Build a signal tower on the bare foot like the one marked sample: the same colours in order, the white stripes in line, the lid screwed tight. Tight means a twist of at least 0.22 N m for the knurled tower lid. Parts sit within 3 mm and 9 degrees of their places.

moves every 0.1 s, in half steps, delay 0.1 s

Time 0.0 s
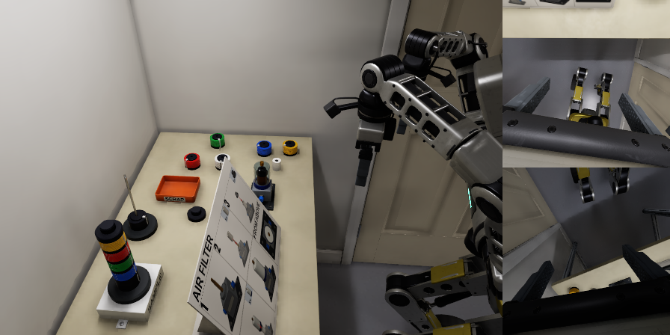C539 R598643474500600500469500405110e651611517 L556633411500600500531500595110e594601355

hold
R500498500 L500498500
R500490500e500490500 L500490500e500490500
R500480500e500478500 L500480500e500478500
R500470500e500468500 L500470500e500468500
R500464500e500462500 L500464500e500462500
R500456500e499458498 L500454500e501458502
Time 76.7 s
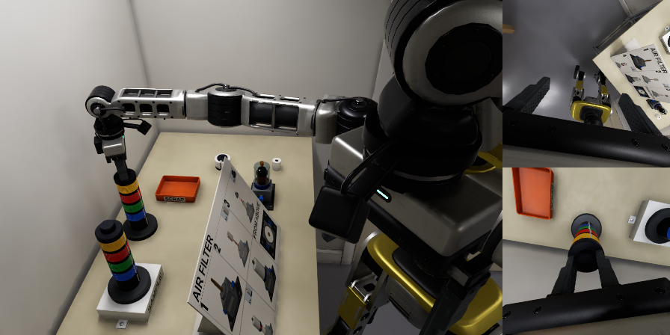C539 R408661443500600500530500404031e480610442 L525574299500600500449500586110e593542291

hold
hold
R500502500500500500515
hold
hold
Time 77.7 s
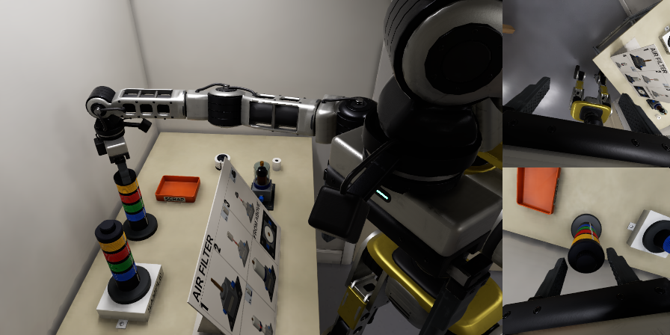C539 R408662443500600500552500415064e480611442 L525574299500600500449500586110e593542291

R499500498500384500500
R500500500500382500500
R501500502500382500500
R500500500500382500500
R499500498500382500500
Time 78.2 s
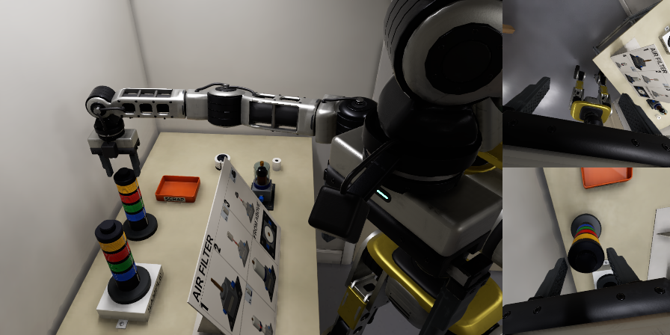C539 R408662443500600500600500509064e480610442 L525574299500600500449500586110e593542291

R500500500500384500500
R500500500500384500500
R498500501500382500500
R498500501500382500500
R500500500500382500500
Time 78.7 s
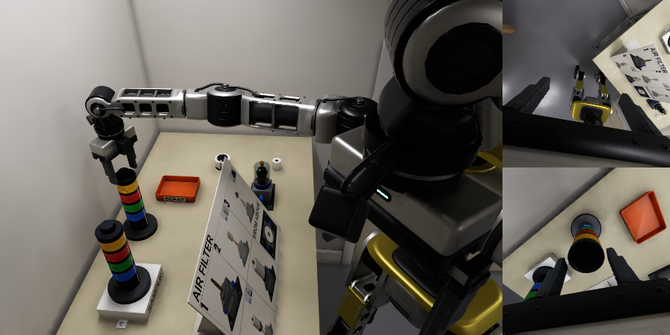C539 R408662443500600500536500593064e480610441 L525574299500600500449500586110e593542291

R500500500500382500500
R500500500500384500500
R500500500500384500500
R500500500500382500500
R500500500500382500500
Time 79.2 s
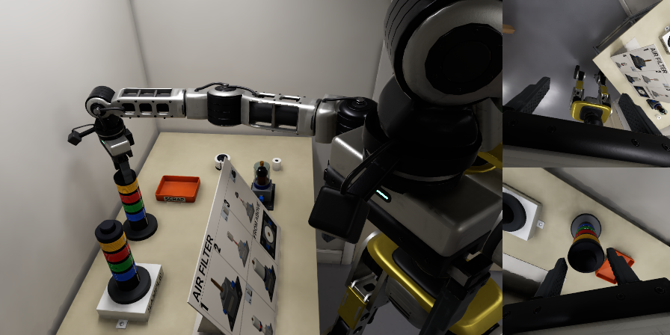C539 R408662443500600500432500574064e480610442 L525574299500600500449500586110e593542291

R500500500500382500500
R500500500500382500500
R500500500500384500500
R500500500499384498500
R500500500499382498500
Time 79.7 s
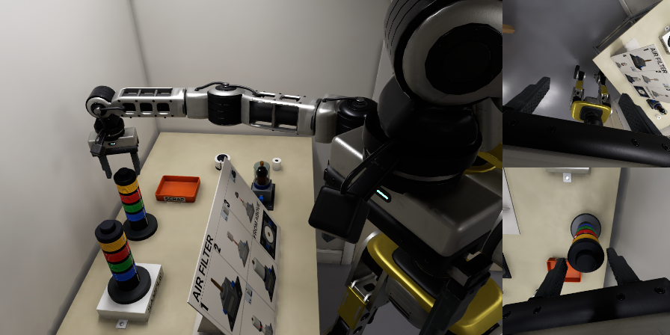C539 R408661443500600500404500472064e480610442 L525574299500600500449500586110e593542291

R500500500500382500500
R501500502500382500500
R500502500500390500460
R499500498500432500460
R500500500500478500460
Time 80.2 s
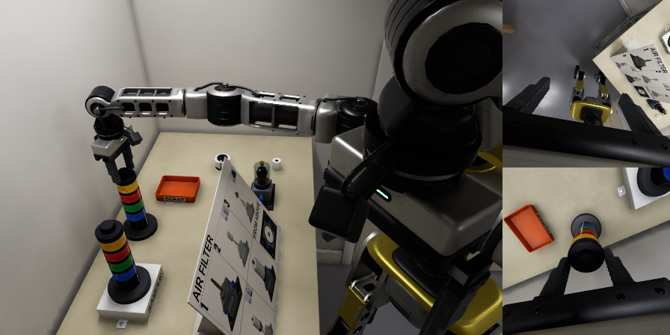C539 R408661443500600500476500403041e480609441 L525574299500600500449500586110e593542291

R500504500500498500469
R500504500500508500500
R500508500500550500500
R500514500500594500500
R500514500500616500500
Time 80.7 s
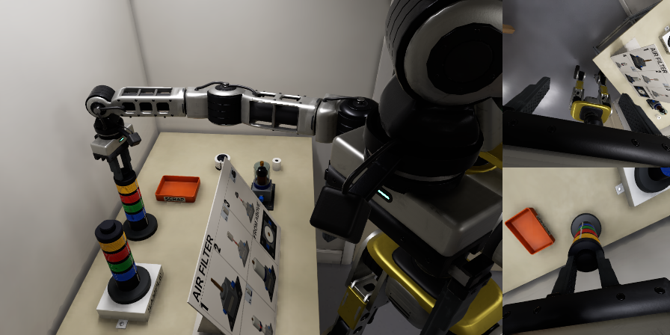C539 R408661443500600500457500410031e480609442 L525574299500600500449500586110e593542291

R500514500499620498500
R500514500499620498500
R500514500499620498500
R500514500500620500500
R500514500500620500500
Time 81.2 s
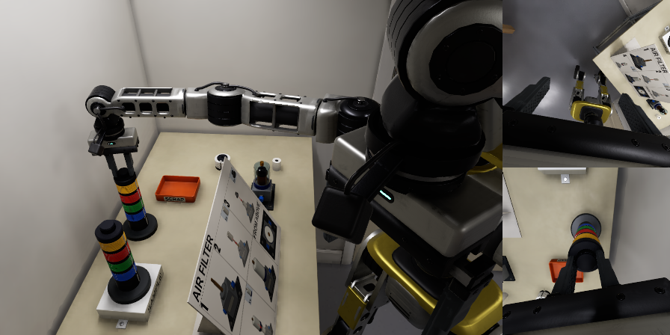C539 R408661443500600500401500487031e480609441 L525574299500600500449500586110e593542291

R500514500499620498500
R500514500499620498500
R500514500500620500500
R500514500500620500500
R500512500499620498500
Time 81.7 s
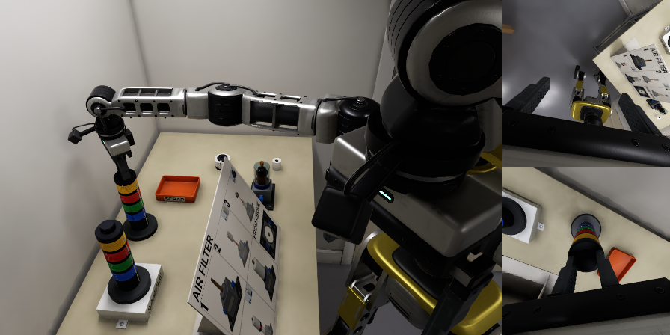C539 R408661443499600500454500589031e480610442 L525574299500600500449500586110e593542291

R500512500499620498500
R500512500499620498500
R500512500499620498500
R500512500500620500500
R500512500500620500500
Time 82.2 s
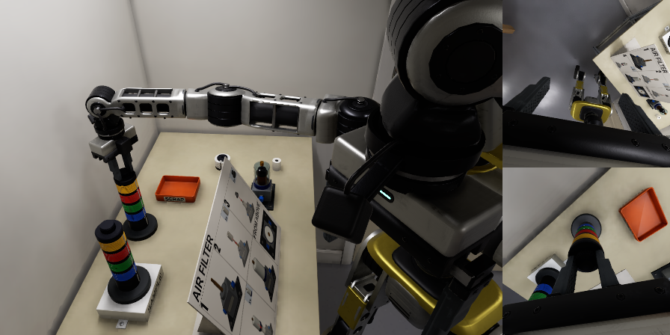C539 R408661443500600500560500580031e480610441 L525574299500600500449500586110e593542291

R500512500499620498500
R500512500499620498500
R500512500499620498500
R500512500500620500500
R500512500500622500500
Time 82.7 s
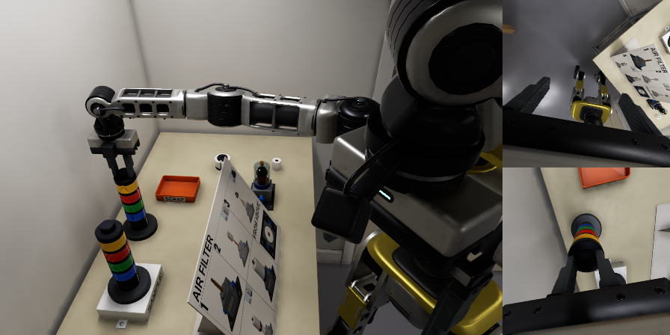C539 R408661443500600500598500482031e480610441 L525574299500600500449500586110e593542291

R500512500499622498500
R500508500499620498500
R500504500500612500500
R500504500500570500500
R500504500500526500500
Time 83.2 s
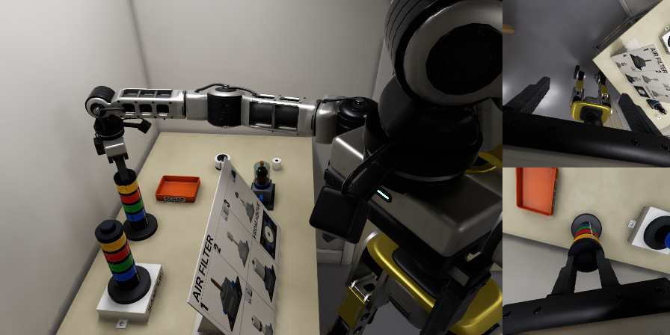C539 R408662443500600500534500406031e480610441 L525574299500600500449500586110e593542291

hold
hold
R500504500500502500515
hold
hold
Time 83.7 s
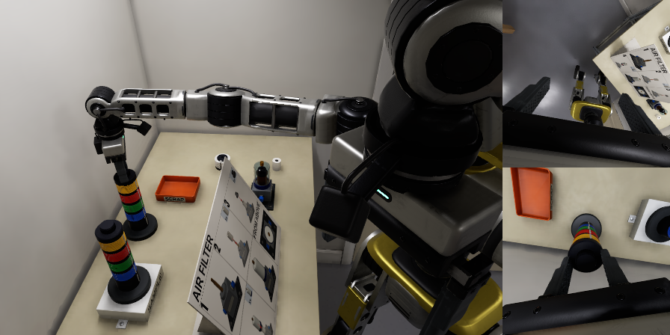C539 R408662443500600500529500404045e480610441 L525574299500600500449500586110e593542291

hold
R500502500500492500518
R500502500500452500500
R499500503500408500500
R501500502500388500500
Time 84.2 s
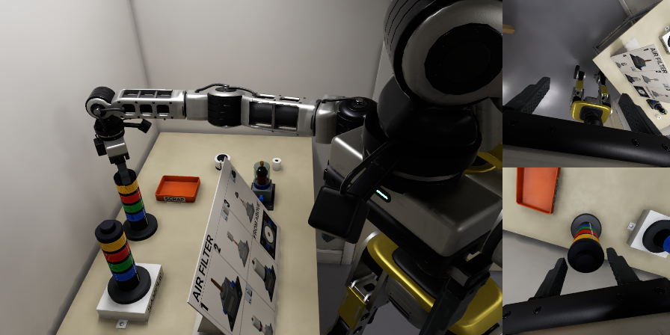C539 R408662443500600500552500415064e480611442 L525574299500600500449500586110e593542291

R500500500500384500500
R500500500500382500500
R499500498500382500500
R500500500500382500500
R500500500500384500500
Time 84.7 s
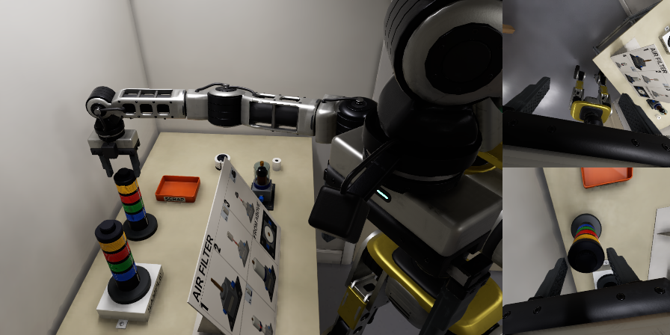C539 R408662443500600500600500508064e480610442 L525574299500600500449500586110e593542291

R500500500500384500500
R500500500500382500500
R500500500500382500500
R498500501500384500500
R498500501500384500500
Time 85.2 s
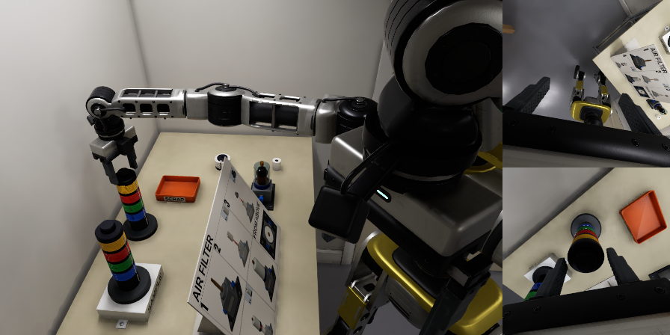C539 R408662443500600500537500593064e480610442 L525574299500600500449500586110e593542291

R499500498500382500500
R500500500500382500500
R501500502500384500500
R500500500500384500500
R500500500500382500500
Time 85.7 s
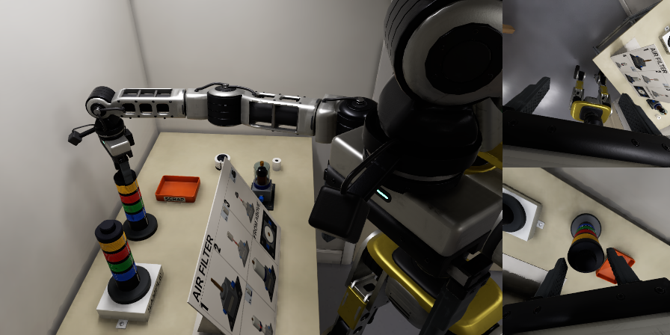C539 R408662443500600500433500574064e480610442 L525574299500600500449500586110e593542291

R500500500500382500500
R500500500500384500500
R500500500500384500500
R500500500500382500500
R500500500500382500500
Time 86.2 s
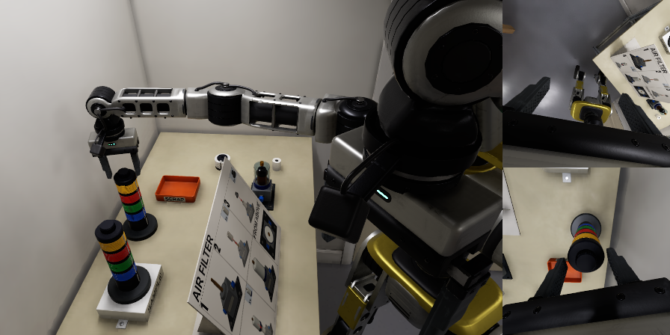C539 R408662443500600500404500473064e480610442 L525574299500600500449500586110e593542291

R500500500500382500500
R500500500500384500500
R500500500500392500460
R500500500500432500460
R500500500502476499460
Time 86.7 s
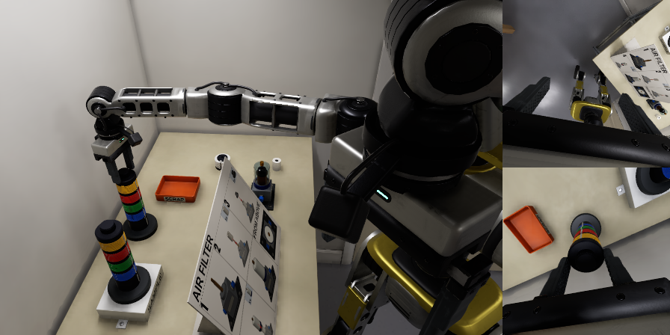C539 R408661443499600500475499403037e480609442 L525574299500600500449500586110e593542291

R500504500501496497490
R500504500500508500490
R500508500500550500490
R500514500500596500500
R500514500499616498500
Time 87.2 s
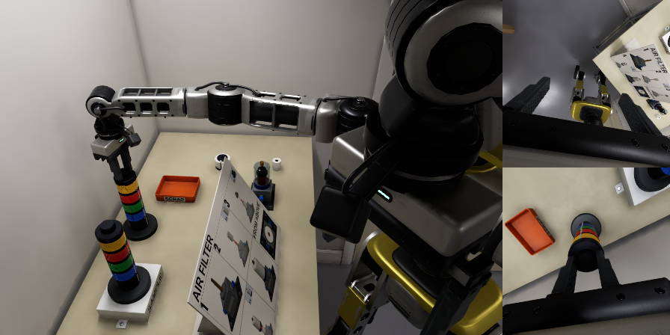C539 R408661443499600500455500410031e480609442 L525574299500600500449500586110e593542291

R500514500499618498500
R500514500499620498500
R500514500500620500500
R500514500500620500500
R500514500499620498500
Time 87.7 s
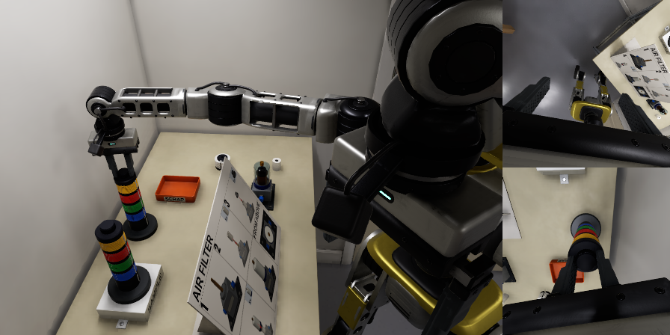C539 R408661443499600500400499500031e480610442 L525574299500600500449500586110e593542291

R500514500499620498500
R500514500500620500500
R500514500500620500500
R500514500499620498500
R500514500499620498500
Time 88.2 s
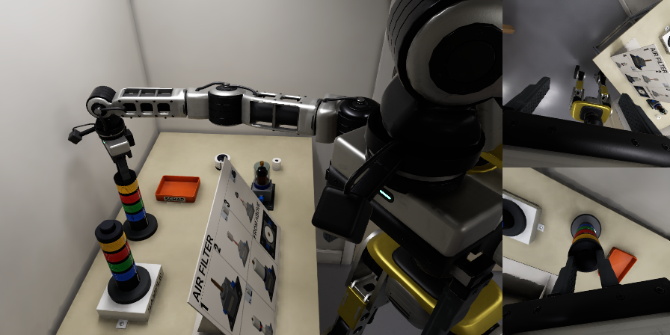C539 R408662443499600500456500590031e480610442 L525574299500600500449500586110e593542291

R500512500499620498500
R500512500499620498500
R500512500500620500500
R500512500500620500500
R500512500499620498500
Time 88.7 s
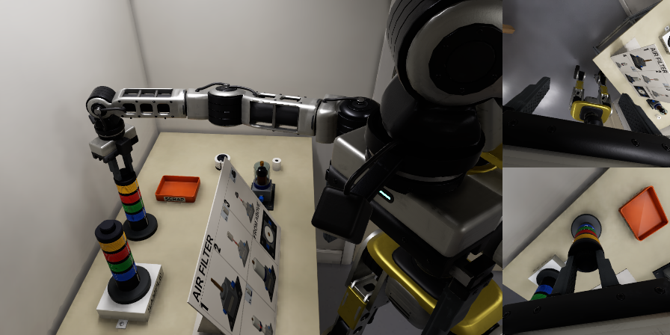C539 R408662443499600500561500579031e480610442 L525574299500600500449500586110e593542291

R500512500499620498500
R500512500499620498500
R500512500500620500500
R500512500500620500500
R500512500499620498500
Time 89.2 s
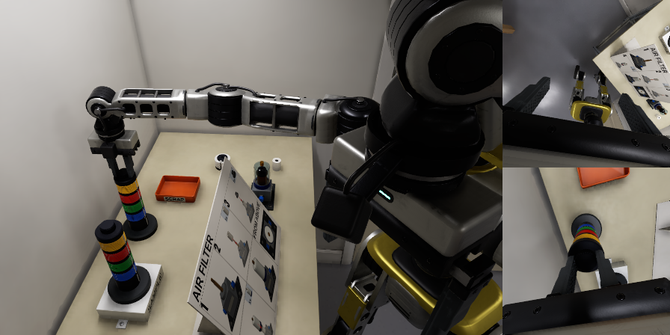C539 R408662443499600500598501480031e480610442 L525574299500600500449500586110e593542291

R500512500499620498500
R500508500500620500500
R500504500500612500500
R500504500500570500500
R500504500500526500500
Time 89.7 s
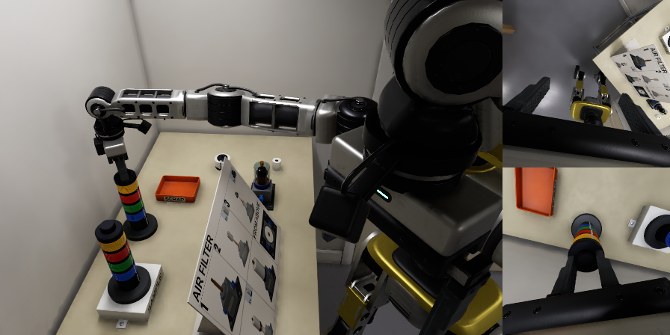C539 R408662443500600500538500407031e480610441 L525574299500600500449500586110e593542291

hold
hold
R500504500500502500515
hold
hold
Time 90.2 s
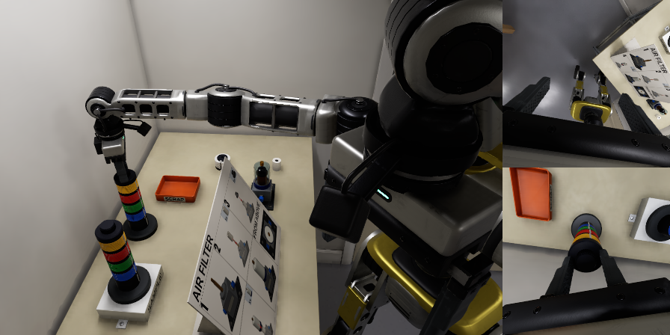C539 R408662443500600500527500404046e480610441 L525574299500600500449500586110e593542291

hold
R500502500500492500518
R500502500500454500500
R501502502500414500500
R501500502500394500500
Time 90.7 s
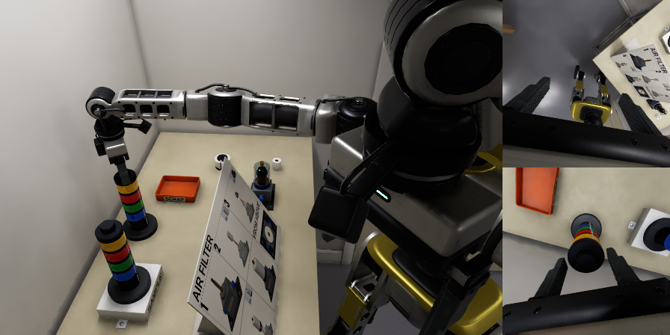C539 R408662443500600500550500413064e480611442 L525574299500600500449500586110e593542291

R500500500500390500500
R499500498500390500500
R499500498500390500500
R500498500500390500500
R500500500500390500500
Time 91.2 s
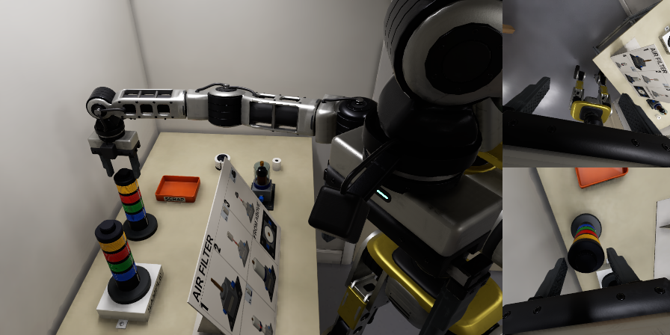C539 R408662443500600500600500499064e480610442 L525574299500600500449500586110e593542291

R498500501500390500500
R498500501500390500500
R500500500500390500500
R500500500500392500500
R500500500500392500500
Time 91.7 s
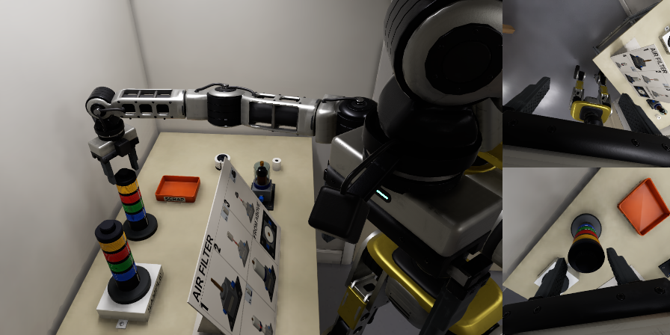C539 R408662443500600500560500580064e480610441 L525574299500600500449500586110e593542291

R500500500500390500500
R500500500500390500500
R500500500500398500460
R500500500500436500460
R500500500500478500460
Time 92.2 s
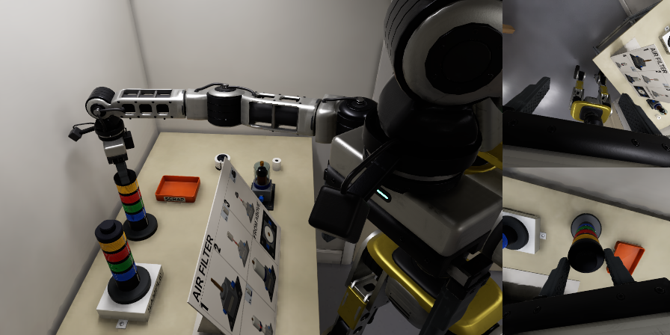C539 R408662443500600500464500593055e480610441 L525574299500600500449500586110e593542291

R500504500500496500469
R500504500500508500500
R500512500500548500500
R500520500500590500500
R500526500500608500500
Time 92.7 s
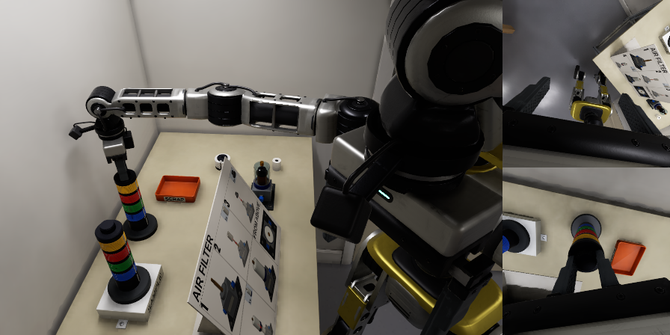C539 R408662443499600500477500597031e480610442 L525574299500600500449500586110e593542291

R500530500499612498500
R501530502499614496500
R500530500499614498500
R500530500499614498500
R500530500499614498500
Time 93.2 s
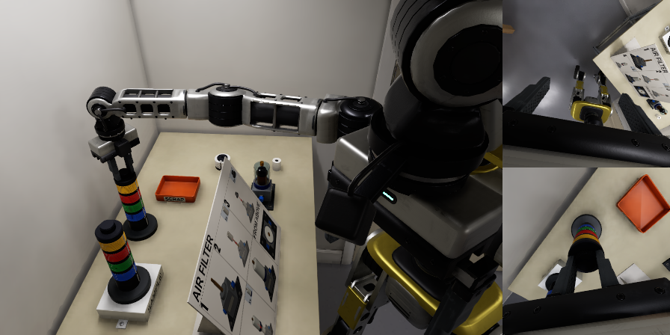C539 R408662443499600501572500569031e480610441 L525574298500600500449500586110e593542291

R500530500497614499500
R500530500497612499500
R498530501499612498500
R498530501499614498500
R500530500500614500500
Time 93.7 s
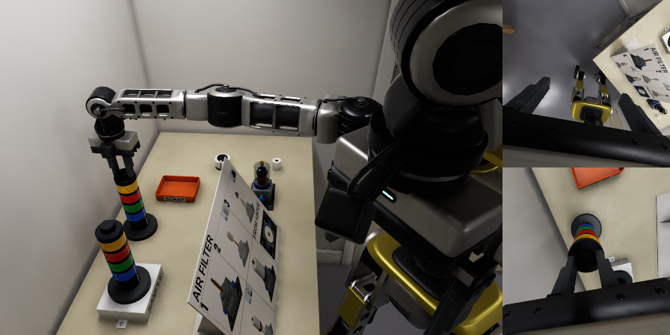C539 R408662443500600500596500471031e480610440 L525574299500600500449500586110e593542291

R500530500500606500500
R499530503499566498500
R498530501499526498500
hold
hold
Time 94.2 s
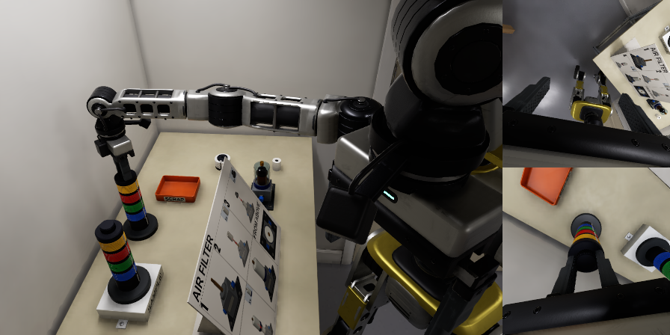C539 R408662443500600500563500423031e480611441 L525574298500600500449500586110e593542291

R498516501500504500531
R498504501
R496502501
R499492498500502500500
R501474497
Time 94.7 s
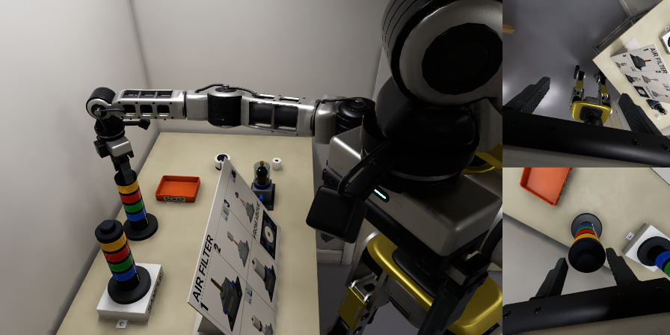C539 R408663443500600500562500422062e480611442 L524574299500600500449500586110e593542291

R504458499500498500500
R511444496500494500500
R521438493500490500500
R532442490500484500500
R539454485500480500500
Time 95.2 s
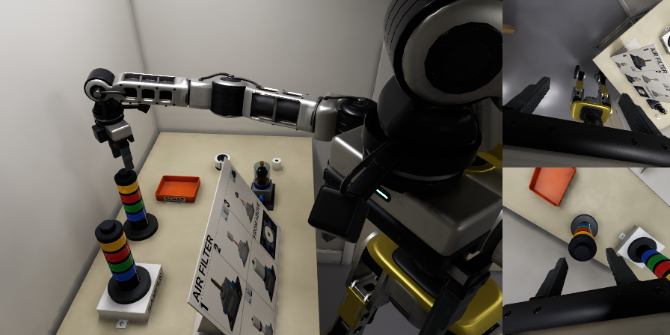C539 R410650442500600500565500424062e482607446 L525574299500600500449500586110e593542291

R541468485499480498500
R536480486499482498500
R521490493
R508498498499496498500
hold
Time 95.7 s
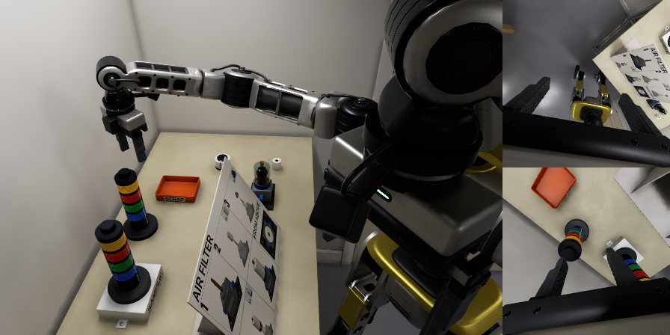C539 R420642439500600500577500436062e487606456 L525574299500600500449500586110e593542291

hold
hold
hold
hold
hold
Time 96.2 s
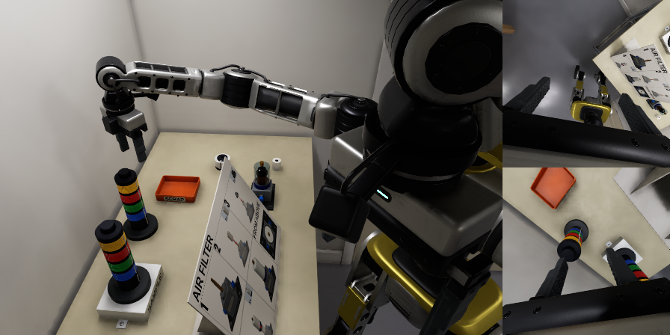C539 R420642439500600500577500436062e487606456 L525574299500600500449500586110e593542291

hold
hold
hold
hold
hold
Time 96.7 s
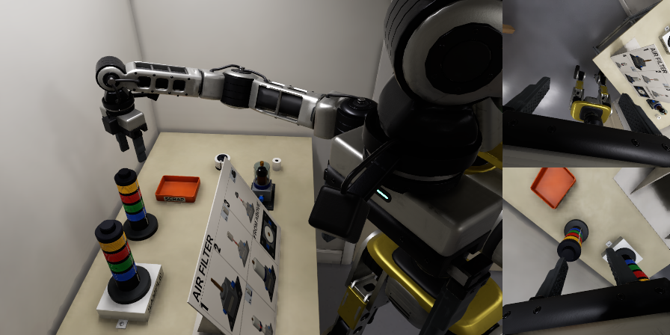C539 R420642439500600500577500436062e487606456 L525574299500600500449500586110e593542291

done
